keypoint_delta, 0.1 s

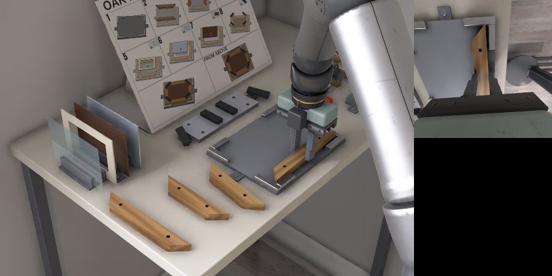R 197 786 1016, 0 100 0, 75 0 -66, 25. Camera 1665, 0 60 80, 100 0 0

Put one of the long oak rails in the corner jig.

R502500498519501483481501515
